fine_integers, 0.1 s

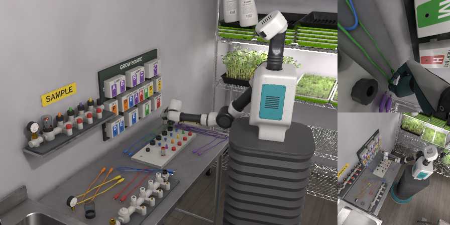R 560 -439 18, -20 -53 -82, 94 -35 0, 0, tips 15 36 124, 16 57 126, 7 44 69, -10 40 61, -21 40 55. Base. Camera 38 1513 975, 24 -88 -40, -96 -26 0
55965,-43872,1769,22284,15451,-7040,0,1494,3575,12399,1585,5705,12561,652,4386,6937,-954,3992,6131,-2063,3950,5536,0,0,0

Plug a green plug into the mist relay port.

56036,-43876,2335,22273,15445,-7040,26,1595,4376,12199,1736,4807,12261,652,4386,6641,-954,3991,5834,-2076,3951,5405,-2,8,0
